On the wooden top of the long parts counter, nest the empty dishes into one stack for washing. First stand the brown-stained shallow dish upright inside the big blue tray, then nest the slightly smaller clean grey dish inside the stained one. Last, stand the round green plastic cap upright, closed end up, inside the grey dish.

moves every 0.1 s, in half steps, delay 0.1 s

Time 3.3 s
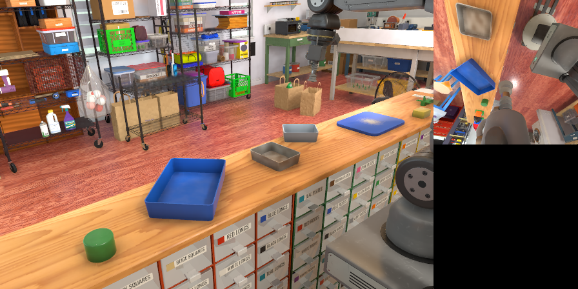C523 R561550465487599496588510453040e617506396

hold
R497508508
R492520523500502498500
R485538539500504496500
R479556556502506496500
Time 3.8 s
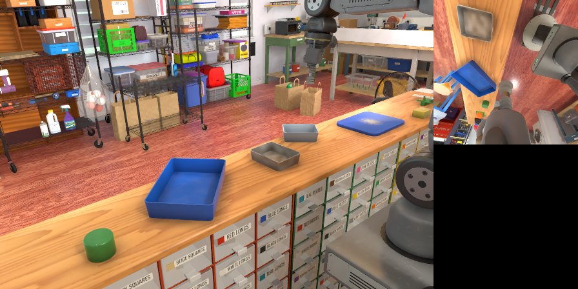C523 R559553469488599496588509453040e615506397

R475566566508508501500
R475570566517508507500
R477572564525508512500
R477574562531508515500
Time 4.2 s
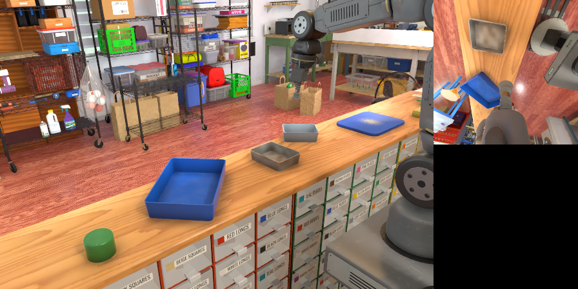C523 R553570484484598507584517448040e608506408

R479576560529508516500
R479578556525508514500
R480582552517508507500
R482586548506508500500
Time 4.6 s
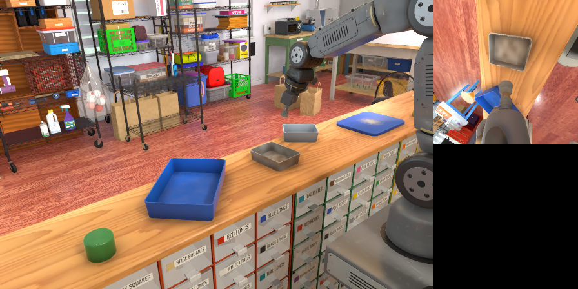C523 R548587497477594525579533448040e602507416

R483588542493506493500
R489588533483506485500
R492574521476506480500
R497554510472506478500
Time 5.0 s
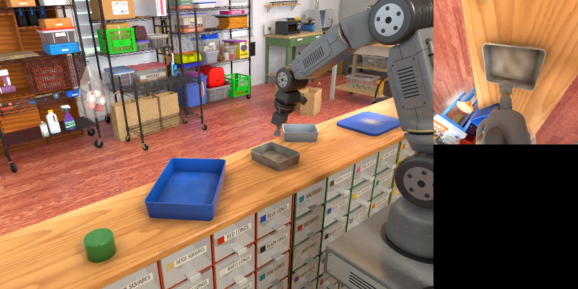C523 R546606504488598515579519441040e591513432

R498534504474506480500
R500520502481504486500
R500510500489502491500
hold
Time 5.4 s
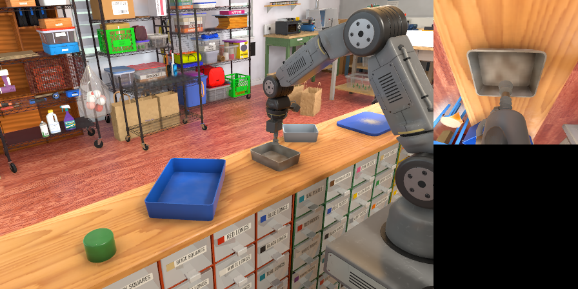C523 R545611505500600500578500437040e585518440

hold
R500504498500500500460
R500522498
R502544496
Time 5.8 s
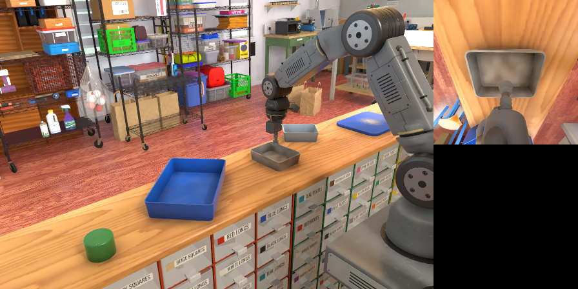C523 R545612505500600500578500437040e584519440

R502556498
R500558498
R500546498
R500530500
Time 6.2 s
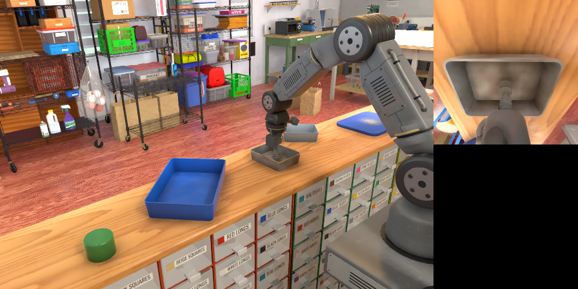C523 R546625504500600500578500437000e581523444

R500514500
hold
hold
R500488500
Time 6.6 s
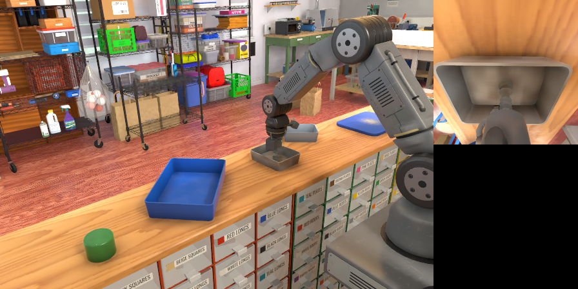C523 R546626504500600500578500437000e581523445

R498466498
R485438489500494500500
R466422479500488500500
R445434464500482500500
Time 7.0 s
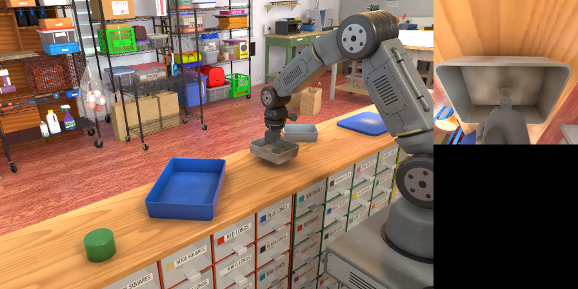C523 R543616503500600500580500440000e582520441

R430456452498476500500
R421474446498474500500
R419486442500476500500
R417494443500476500500
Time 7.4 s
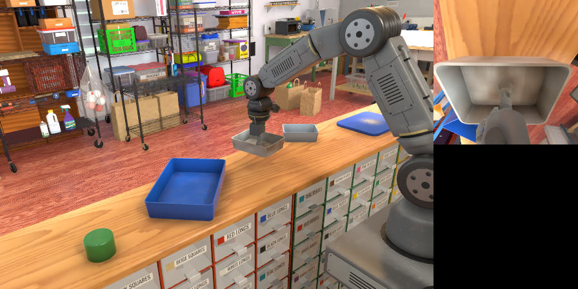C523 R525607490500600500590500457000e580518434

R417498443500476500500
R417500445500476500500
R417500443500476502500
R417500445500476502500
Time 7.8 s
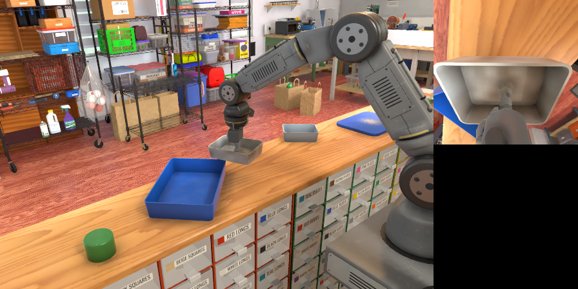C523 R509607479500600500596500472000e574520433

R417500445500476500500
R417500443500476500500
R417500443500474500500
R423504448500474500500
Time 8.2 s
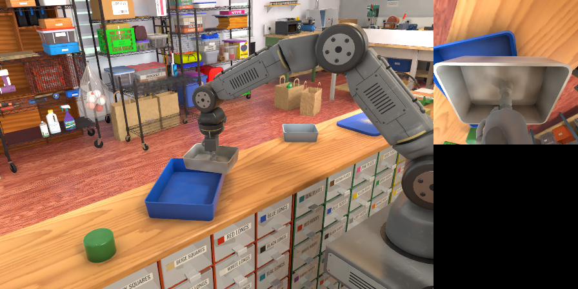C523 R489607464500600500600500493000e563526430

R432508453500476500500
R451512468500482502500
R470514480500488502500
R487510491
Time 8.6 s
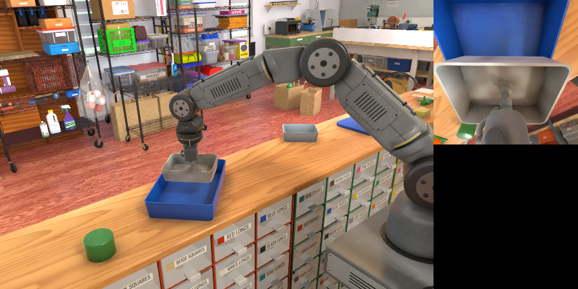C523 R477609457500600500600500507000e556532429

hold
hold
hold
R498514502
R494530502
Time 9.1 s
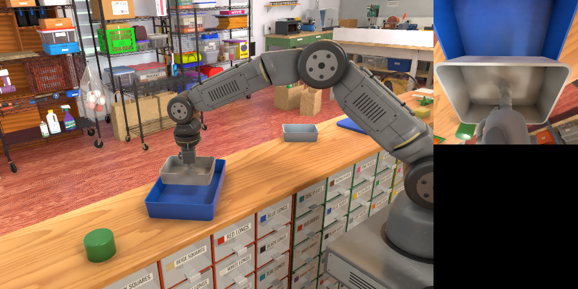C523 R477610456500600500600500508000e555532429

R496544502
R498550500
R500544500
R500534500
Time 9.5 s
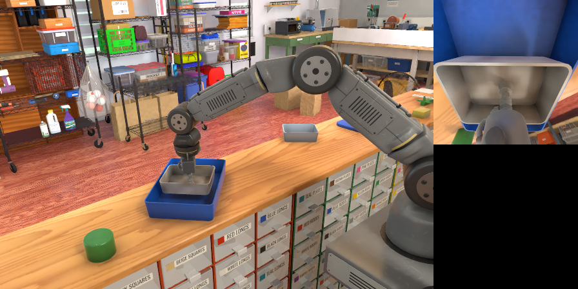C523 R476620456500600500600500508000e552537431

R500522500
R500514500500500500530
R500508500
hold
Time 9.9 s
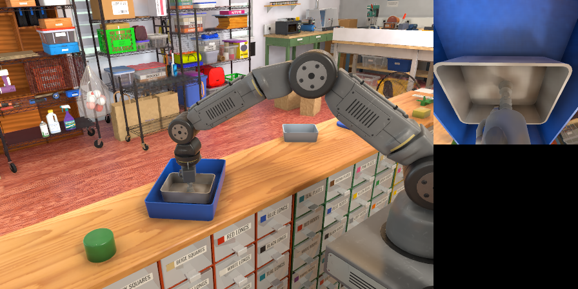C523 R476625456500600500600500508000e551538431

hold
hold
hold
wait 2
R500480502
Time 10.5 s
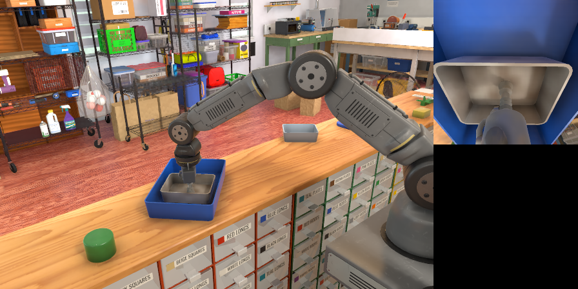C523 R476625456500600500600500508040e551538431

R502456502
R511430509503500508500
R522414520507500517500
R541422537512500525500
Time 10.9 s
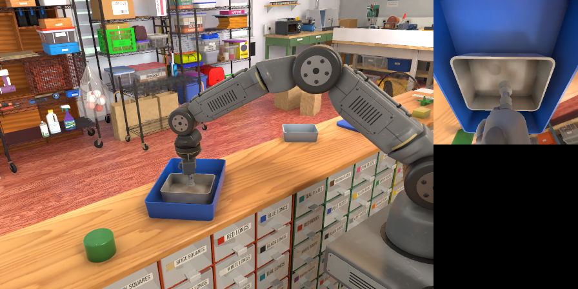C523 R478613458496600502600504508040e558530429

R559442553517500531500
R570462565521500530500
R574474568522500528500
R576484570526500526500
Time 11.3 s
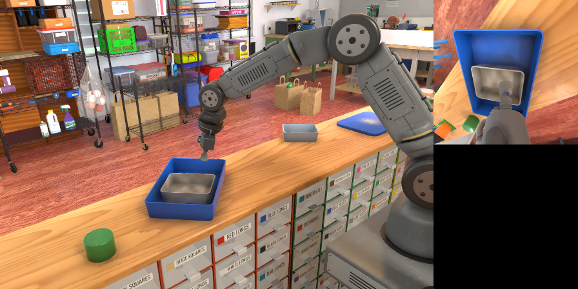C523 R491602470473595515596525510040e576517427

R578490572528502524500
R578494572530502522500
R576498572532502519500
R576500570529504514500
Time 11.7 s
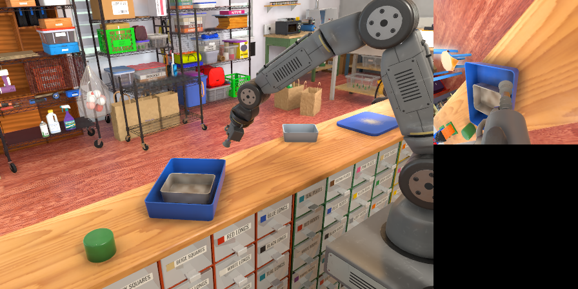C523 R508600486457583535590540516040e588511424

R576500570527506508500
R576500572524506502500
R578500572518506495500
R578500572511506489500
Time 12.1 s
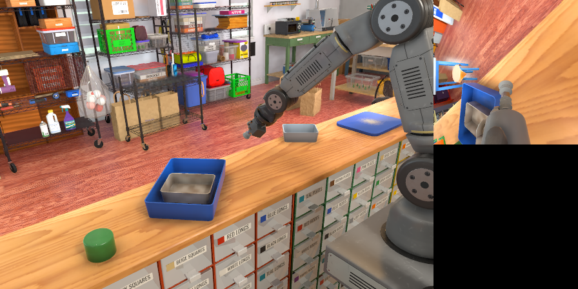C523 R525600502455573552589540521040e593510425

R576500572505506484500
R576500572494504478500
R578500572488504475500
R578500572480504474500
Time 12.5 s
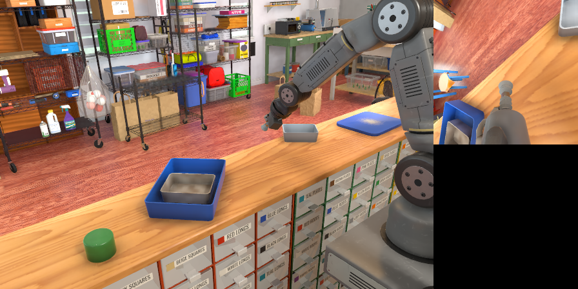C523 R542600519468578553595527518040e597512433

R574502570474504474500
R576504572472502476500e516530567
R578506572470502478500e516538573
R578512570468500481500
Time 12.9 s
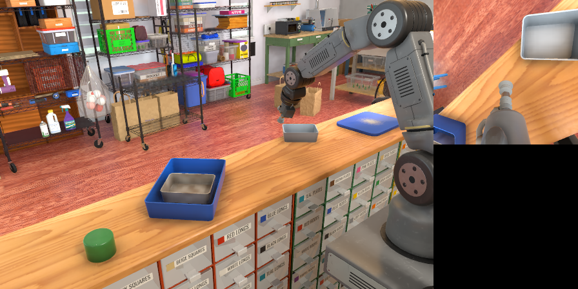C523 R559600535485592537599512512040e600519447

R574520568466500483500
R567530563467500485500
R559536553467500489500
R537536535473500492500
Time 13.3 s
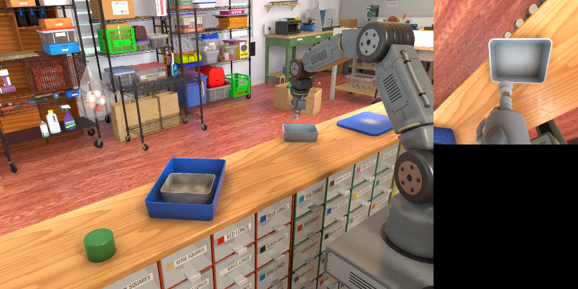C523 R574605549497599512599502511040e602534465

R517532517482500495500
R504518504490500497500
hold
R500500500
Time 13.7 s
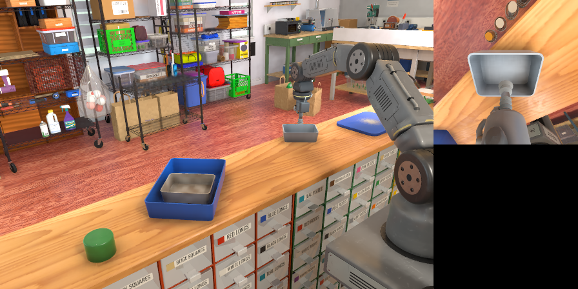C523 R578611553500600499599500511040e601541471

hold
R500504500500500500460
R500522500
R500542502502498500500
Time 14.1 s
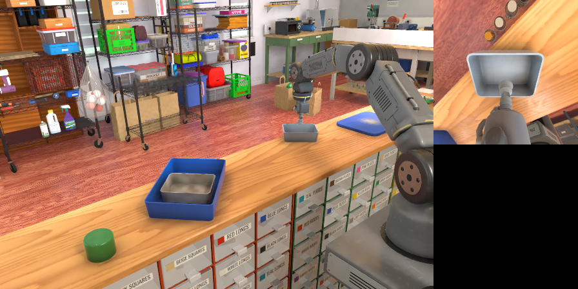C523 R578613553500600500599500511040e601542471

R500556502
R500556500
R500544500
R500528500
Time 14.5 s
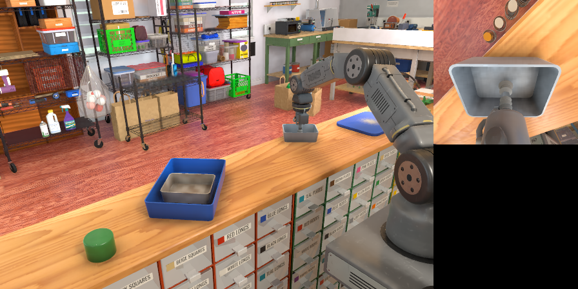C523 R578624553500600500599500511000e600545474

R500512500
hold
R500504500
hold
R500500500
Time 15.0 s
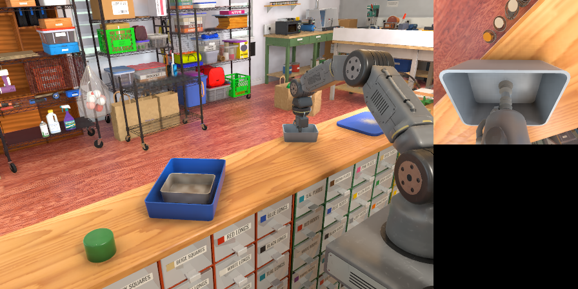C523 R578626553500600500599500511000e600546474

R500484500
R498460496
R483434483
R465424469
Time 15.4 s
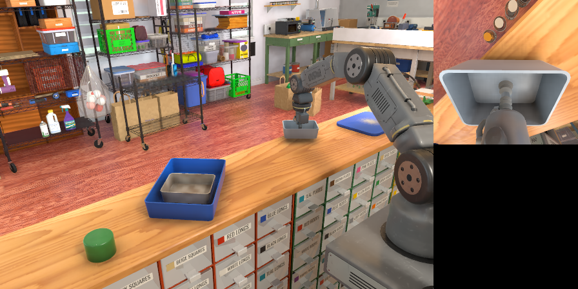C523 R577618551500600501599500511000e600541471

R446438452498500500500
R433460439
R426478432
R424488430500502500500
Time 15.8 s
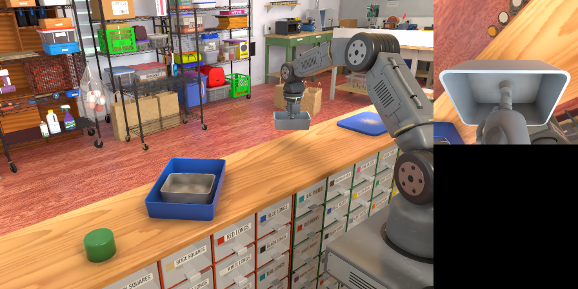C523 R563608538500600500599500511000e596532462

R424494430e481472465
R424498430
R424500430
R422500430
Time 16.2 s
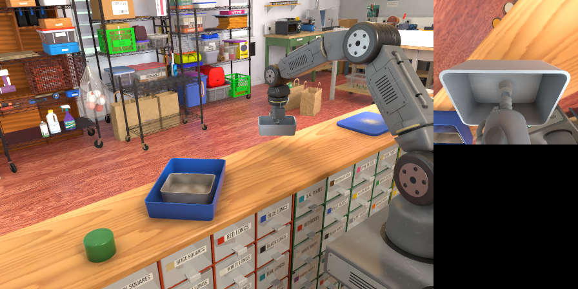C523 R546607523500600500599500510000e591526454

R422500430
R424498430500502500500
R424498430
R424500430
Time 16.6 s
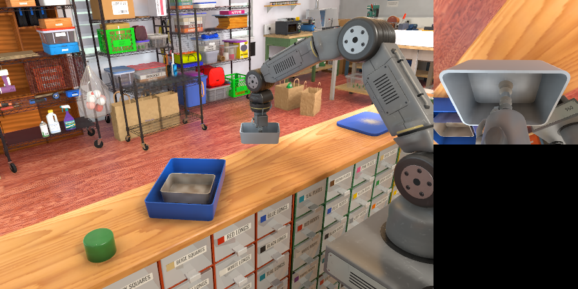C523 R529607507500600500600500510000e584524448

R424500430
R424500430
R424500430
R422500430498502502500
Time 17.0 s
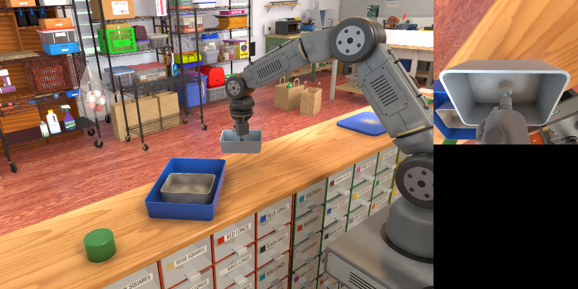C523 R514607493500600500600500510000e579523444

R422500430
R424500430500500500500
R424500430
R424500430e461520487
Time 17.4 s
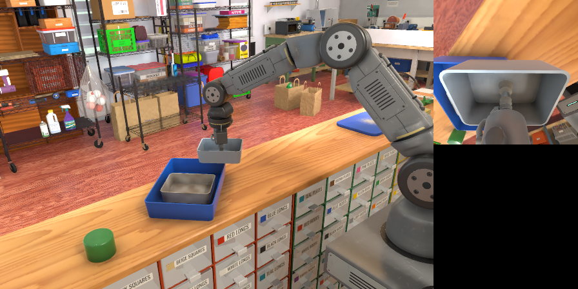C523 R495607475500600500600500509000e568526439

R424500430500502500500
R426502434
R437506443
R452510456
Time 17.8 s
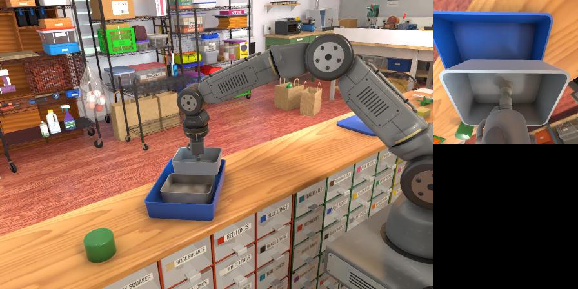C523 R480608460500600500600500508000e559532435

R472512474
R485512487
hold
hold
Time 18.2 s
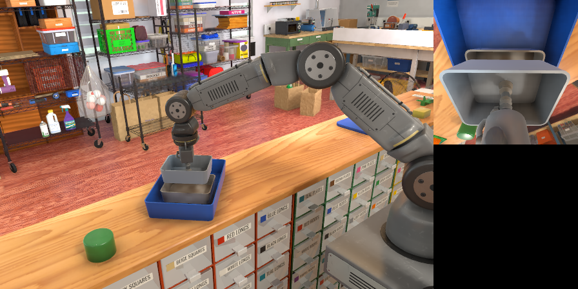C523 R475610457500600500600500508000e556534434

hold
hold
R500520500
R500538500500502500500
R500544500
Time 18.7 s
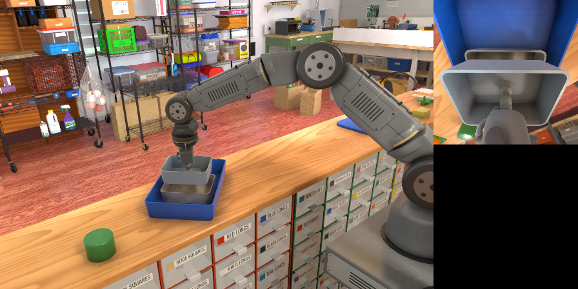C523 R475613457500600500600500508000e555536434

R500542500
R500534502
R500526502
R500520500
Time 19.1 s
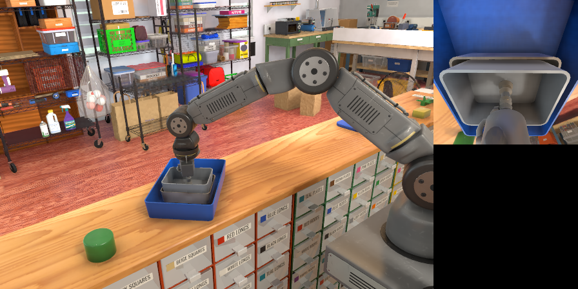C523 R475621457500600500600500507000e553538435

R500514500500500500530
R500508500
hold
hold
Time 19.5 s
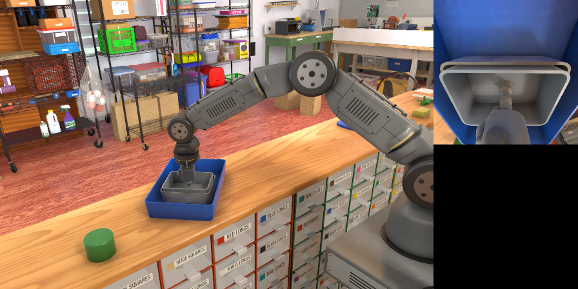C523 R475624457500600500600500507040e552539436

hold
hold
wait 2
R500480500
R498456500
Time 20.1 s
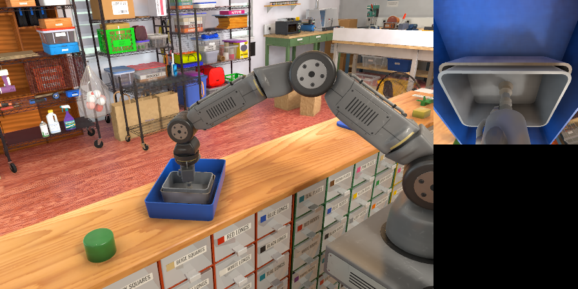C523 R475623457500600500600500507040e553538435

R488430503502500504500
R470418506503500508500
R441436513503498510500
R415464521505498512500
